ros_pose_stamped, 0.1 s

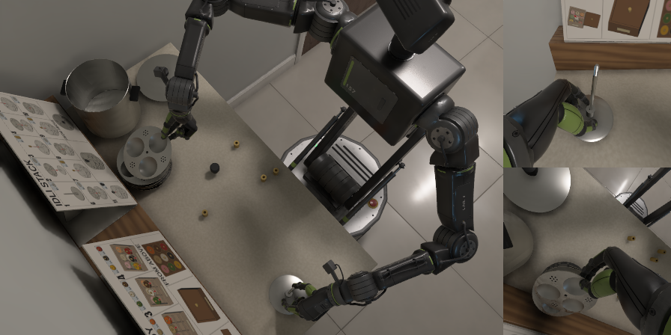R 543 -326 124, 70 -6 -71, -71 4 -71, 0, tips 15 36 124, 23 50 124, 6 51 124, -10 40 65, -21 39 59. L 557 247 24, 13 -60 -79, -98 -22 0, 22, tips 15 -21 125, 15 -72 126, 6 -43 74, -10 -40 66, -21 -39 60. Base. Camera 761 267 1349, -26 -27 -93, -76 65 2
right_pose: {position: {x: 0.5431, y: -0.3264, z: 0.1240}, orientation: {x: -0.630, y: 0.676, z: -0.284, w: 0.255}}
right_gripper: {position: 0.0000}
right_thumb: {thumb_x: 0.0154, thumb_y: 0.0363, thumb_z: 0.1236}
right_index: {index_x: 0.0231, index_y: 0.0501, index_z: 0.1244}
right_middle: {middle_x: 0.0062, middle_y: 0.0508, middle_z: 0.1245}
right_ring: {ring_x: -0.0098, ring_y: 0.0402, ring_z: 0.0649}
right_little: {little_x: -0.0212, little_y: 0.0391, little_z: 0.0585}
left_pose: {position: {x: 0.5571, y: 0.2471, z: 0.0243}, orientation: {x: 0.738, y: -0.591, z: 0.253, w: 0.205}}
left_gripper: {position: 0.0215}
left_thumb: {thumb_x: 0.0147, thumb_y: -0.0213, thumb_z: 0.1246}
left_index: {index_x: 0.0149, index_y: -0.0722, index_z: 0.1257}
left_middle: {middle_x: 0.0063, middle_y: -0.0434, middle_z: 0.0743}
left_ring: {ring_x: -0.0098, ring_y: -0.0402, ring_z: 0.0662}
left_little: {little_x: -0.0213, little_y: -0.0392, little_z: 0.0596}
base: {forward: 0.0000, left: 0.0000, turn_left: 0.000}

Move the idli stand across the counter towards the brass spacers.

right_pose: {position: {x: 0.5433, y: -0.3272, z: 0.1300}, orientation: {x: -0.630, y: 0.675, z: -0.286, w: 0.256}}
right_gripper: {position: 0.0004}
right_thumb: {thumb_x: 0.0183, thumb_y: 0.0624, thumb_z: 0.1111}
right_index: {index_x: 0.0201, index_y: 0.0401, index_z: 0.1194}
right_middle: {middle_x: 0.0052, middle_y: 0.0377, middle_z: 0.1170}
right_ring: {ring_x: -0.0099, ring_y: 0.0403, ring_z: 0.0626}
right_little: {little_x: -0.0210, little_y: 0.0391, little_z: 0.0561}
left_pose: {position: {x: 0.5570, y: 0.2470, z: 0.0241}, orientation: {x: 0.738, y: -0.591, z: 0.253, w: 0.205}}
left_thumb: {thumb_x: 0.0148, thumb_y: -0.0219, thumb_z: 0.1243}
left_index: {index_x: 0.0146, index_y: -0.0721, index_z: 0.1258}
left_middle: {middle_x: 0.0062, middle_y: -0.0435, middle_z: 0.0738}
left_little: {little_x: -0.0215, little_y: -0.0392, little_z: 0.0598}
base: {forward: 0.0000, left: -0.0001, turn_left: 0.000}
